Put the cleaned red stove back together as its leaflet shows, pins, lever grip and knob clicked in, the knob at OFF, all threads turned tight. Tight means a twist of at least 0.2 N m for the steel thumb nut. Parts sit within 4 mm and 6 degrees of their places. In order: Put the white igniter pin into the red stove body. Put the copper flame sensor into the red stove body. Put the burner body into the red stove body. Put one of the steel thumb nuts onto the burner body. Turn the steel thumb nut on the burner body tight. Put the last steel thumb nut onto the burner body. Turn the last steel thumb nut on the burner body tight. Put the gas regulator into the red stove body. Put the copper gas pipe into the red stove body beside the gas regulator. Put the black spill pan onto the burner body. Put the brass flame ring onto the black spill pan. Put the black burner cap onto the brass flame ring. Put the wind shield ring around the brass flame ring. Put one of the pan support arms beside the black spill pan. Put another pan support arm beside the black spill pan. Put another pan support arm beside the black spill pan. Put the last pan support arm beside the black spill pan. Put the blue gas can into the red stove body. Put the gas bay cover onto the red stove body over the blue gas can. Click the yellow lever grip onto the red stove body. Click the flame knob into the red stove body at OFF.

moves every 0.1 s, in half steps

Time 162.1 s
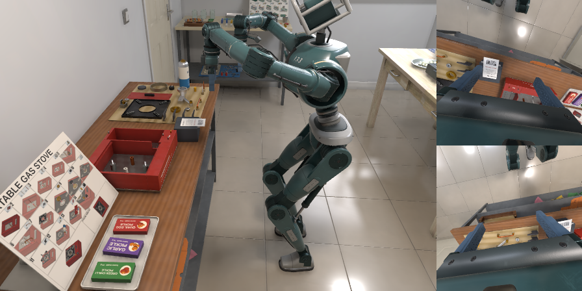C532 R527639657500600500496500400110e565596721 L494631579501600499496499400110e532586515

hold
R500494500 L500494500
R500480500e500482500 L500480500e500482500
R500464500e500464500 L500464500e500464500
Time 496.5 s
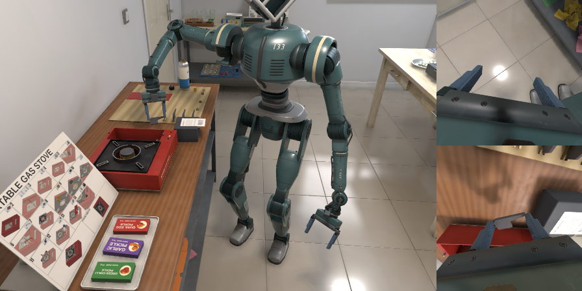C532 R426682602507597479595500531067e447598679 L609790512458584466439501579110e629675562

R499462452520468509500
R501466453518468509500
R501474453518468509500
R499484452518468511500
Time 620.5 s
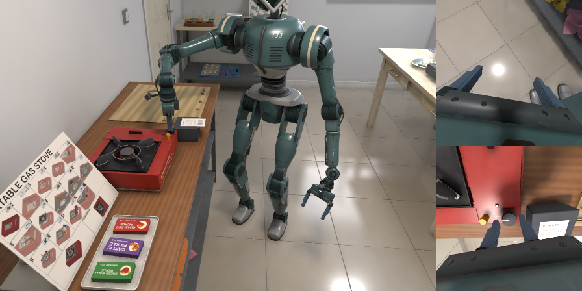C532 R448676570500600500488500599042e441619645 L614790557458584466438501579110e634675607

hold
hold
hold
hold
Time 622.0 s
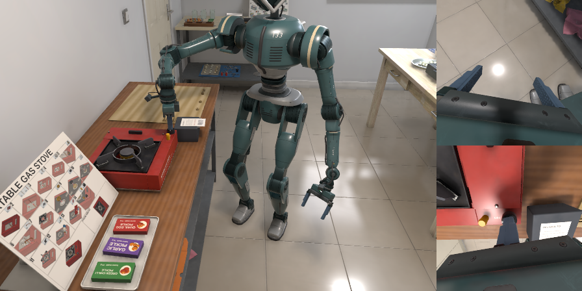C532 R448678570500600500488500599000e442620645 L614790557458584466438501579110e634675607

R500522500
R500528500
R500534500
hold
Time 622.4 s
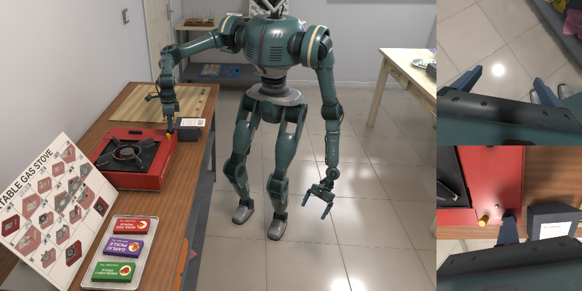C532 R448678570499600499488501599000e442620645 L614789557458584466438501579110e634675607

hold
R498536501
hold
R498534500
R499534498
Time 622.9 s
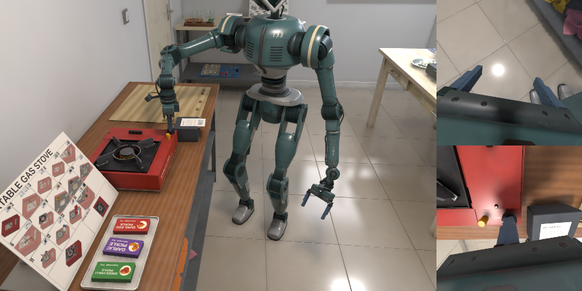C532 R448678570500600500488500599000e442620645 L614790557458584466438501579110e634675607

hold
R500534498
R502534499
hold
R502534500
R501534502
R500534502
hold
hold
R500534500
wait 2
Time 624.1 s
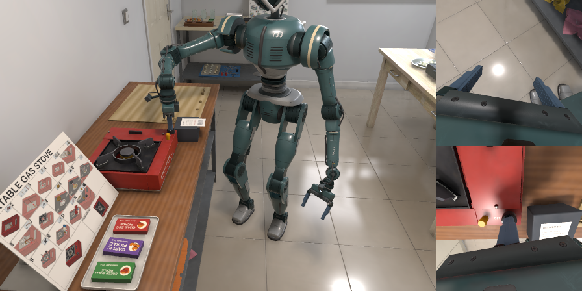C532 R448678570500600499488501599000e442620645 L614790557458584466438501579110e634675607

R500520500
R500508500
R500496500
R500484500
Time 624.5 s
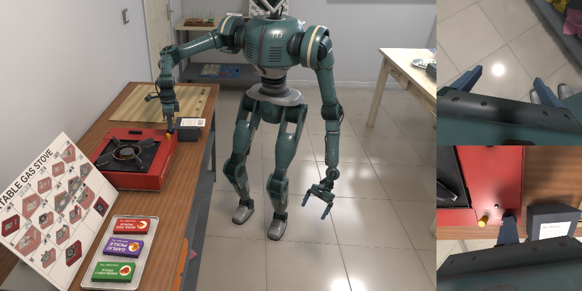C532 R448678570500600500488500599000e442620645 L614790557458584466438501579110e634675607

R500486498500502500500
R500496500500506500540
R500502500500504500540
R500502500500502500538
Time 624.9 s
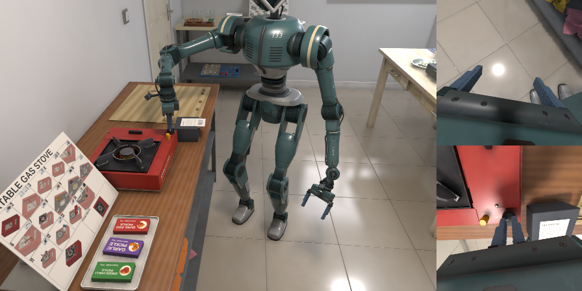C532 R448676570500600500490500600012e442620645 L614790557458584466438501579110e634675607

hold
hold
hold
R500500500
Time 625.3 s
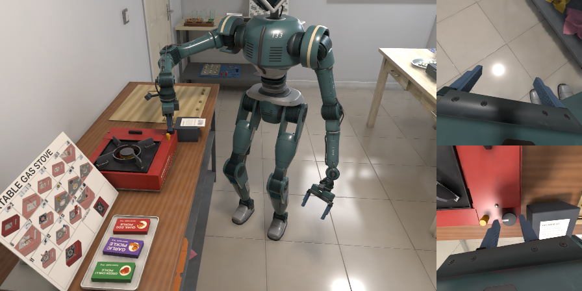C532 R448676570500600500491500600041e442620645 L614790557458584466438501579110e634675607

hold
R500502500
R500510500e500498502
R500520500
R498524500
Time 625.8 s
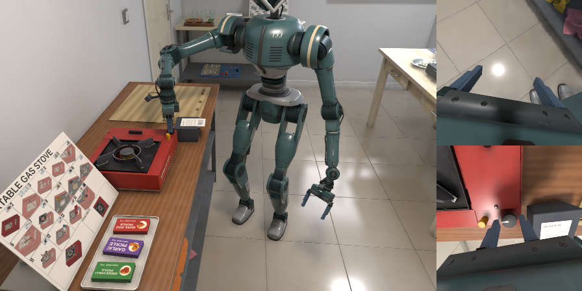C532 R448679570500600500491500600041e442620645 L614790557458584466438501579110e634675607

R500524500
R500516500
hold
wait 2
R500500500500500500460
